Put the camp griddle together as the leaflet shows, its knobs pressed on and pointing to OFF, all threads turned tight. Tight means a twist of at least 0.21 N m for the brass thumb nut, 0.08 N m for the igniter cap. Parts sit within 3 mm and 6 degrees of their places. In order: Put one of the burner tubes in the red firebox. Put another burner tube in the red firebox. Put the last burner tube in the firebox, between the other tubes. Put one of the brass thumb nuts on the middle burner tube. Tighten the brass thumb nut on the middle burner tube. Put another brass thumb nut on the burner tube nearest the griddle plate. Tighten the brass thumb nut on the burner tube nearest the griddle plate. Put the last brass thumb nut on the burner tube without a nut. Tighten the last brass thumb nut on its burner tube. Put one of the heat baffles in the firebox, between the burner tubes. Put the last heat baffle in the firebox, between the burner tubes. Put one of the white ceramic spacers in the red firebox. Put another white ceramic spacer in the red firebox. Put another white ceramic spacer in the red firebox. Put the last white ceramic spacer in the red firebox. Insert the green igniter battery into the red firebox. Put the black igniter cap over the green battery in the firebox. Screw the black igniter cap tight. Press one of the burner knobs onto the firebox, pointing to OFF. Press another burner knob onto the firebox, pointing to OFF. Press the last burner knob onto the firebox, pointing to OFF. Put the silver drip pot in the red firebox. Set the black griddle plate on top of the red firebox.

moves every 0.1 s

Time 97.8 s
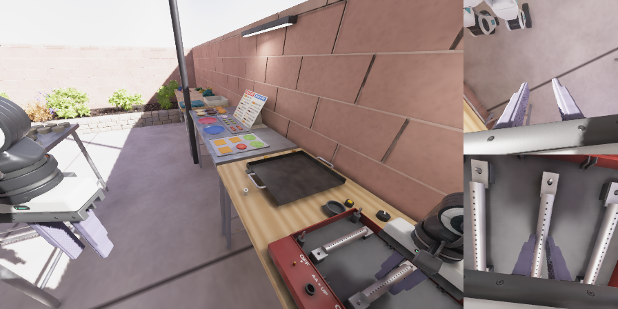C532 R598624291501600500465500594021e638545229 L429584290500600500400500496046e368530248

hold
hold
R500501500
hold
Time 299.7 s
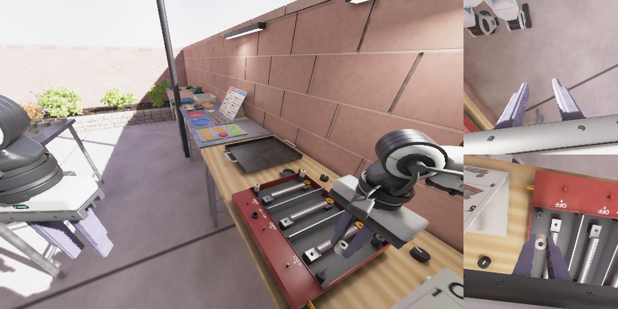C532 R563600299501600501461500592020e628541262 L430584290500600500400500496046e369530248

R480519485
R492513492
hold
R500500500
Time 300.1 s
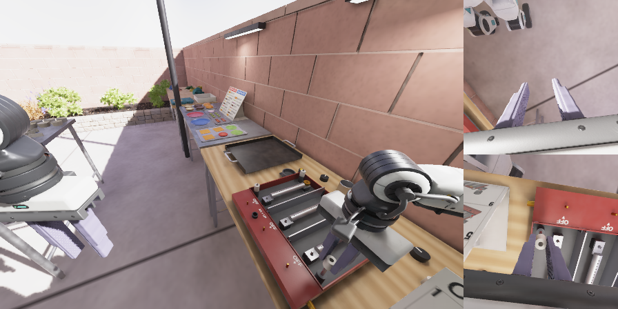C532 R557606295500600500461500592020e626542265 L430584290500600500400500496046e368530248

hold
R500500500
hold
R500501500
R501503501
R501505501
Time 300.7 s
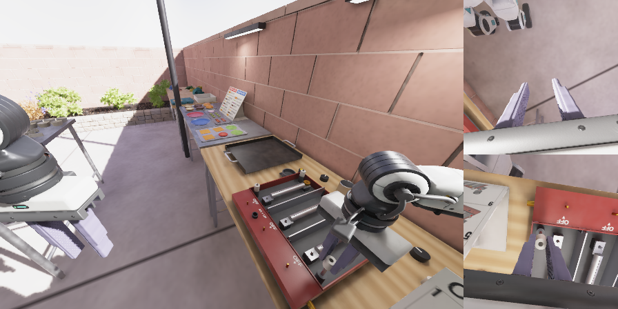C532 R558607295500600500461500592020e626543265 L430584290500600500400500496046e368530248

R501506500
R501506500
R500505500
R500505500
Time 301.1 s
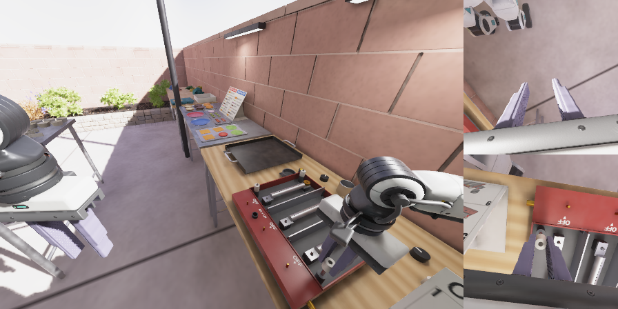C532 R558609295500600500461500592020e627544264 L430584290500600500400500496046e368530248

R500506500
R500506500
R500505500
R500505500
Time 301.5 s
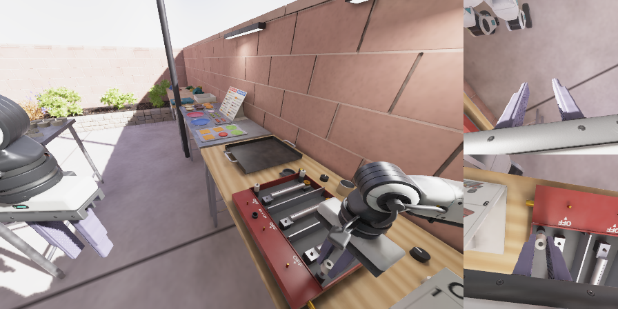C532 R558611295500600500461500592020e627544264 L430584290500600500400500496046e368530248

R500505500
R500506500
R500506500
R500505500
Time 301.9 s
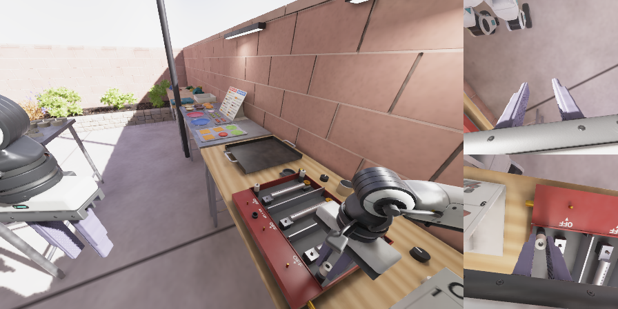C532 R558614295500600500461500592020e627545264 L430584290500600500400500496046e368530248

R500505500
R500505500
R500506500
R500506500
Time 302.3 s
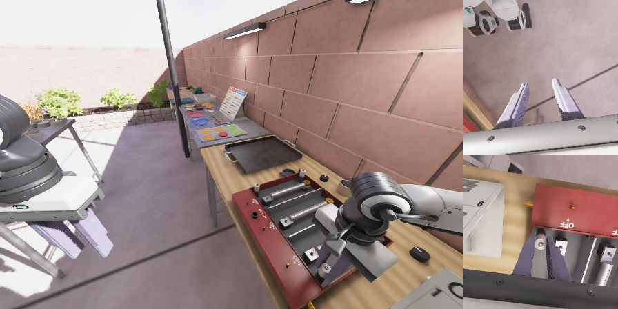C532 R558617295500600500461500592020e627546264 L430584290500600500400500496046e368530248

R500505500
R500504500
hold
hold
R500500500500500500514
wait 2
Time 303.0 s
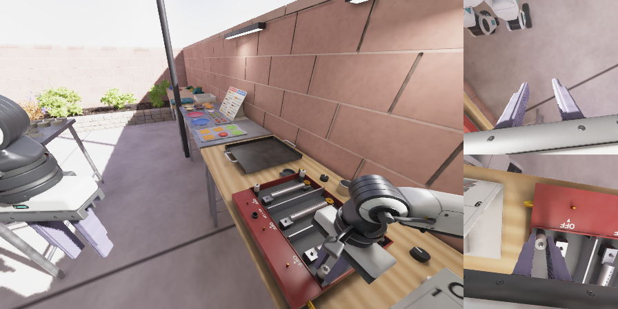C532 R558618295500600500461500592020e627547264 L430584290500600500400500496046e368530248

hold
hold
hold
R500498500
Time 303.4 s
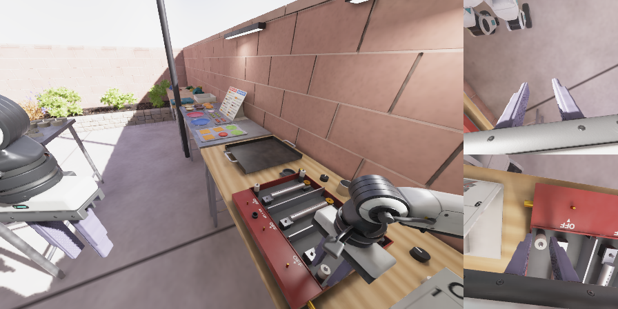C532 R558618295500600500461500592034e627547264 L430584290500600500400500496046e368530248

R500489500
R501479501500500500508e502490499
R504478505e502490498
R510483511e503494495
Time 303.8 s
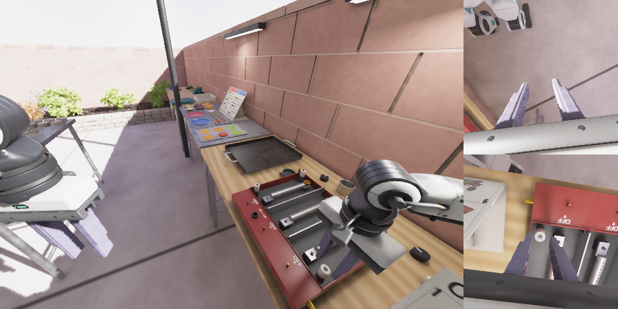C532 R559610296500600501461499592042e627544264 L430584290500600500400500496046e369530248

R524491521e505496488
R537497529
R545502529
R550505523
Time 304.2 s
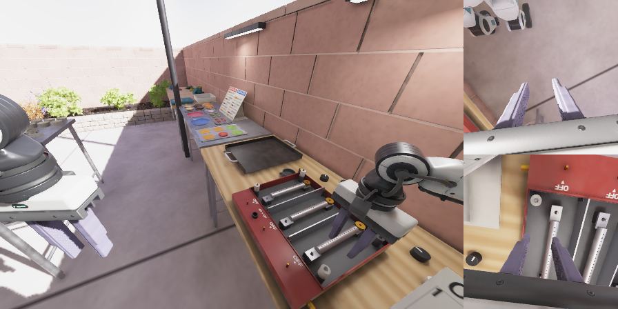C532 R576609308499600500461500592042e630543258 L430584290500600500400500496046e368530248

R554507511
R556507499
R556506489
R555506483
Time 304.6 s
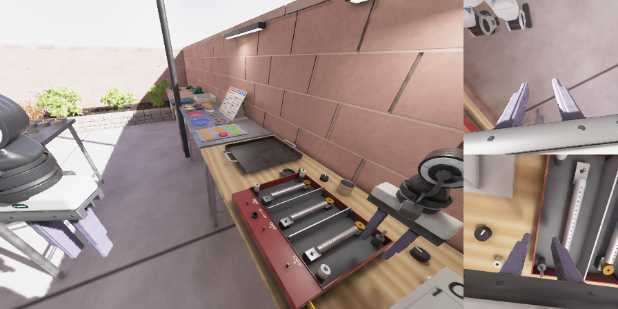C532 R600612306499600500461500592042e636544242 L430584290500600500400500496046e368530248

R554506480
R553506479
R552507480500499500500
R550508481
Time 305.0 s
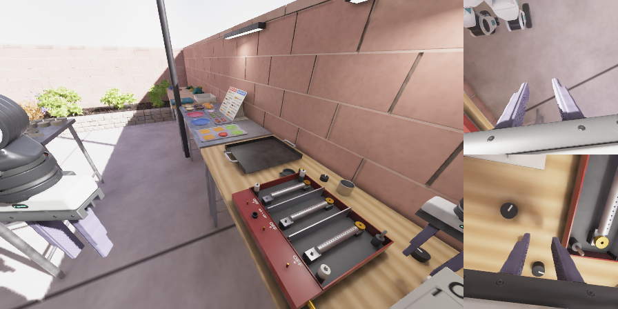C532 R624615298499600501460499592042e638543225 L430584290500600500400500496046e368530248

R540510486
R527510491
R513507496e500503496
R504503498
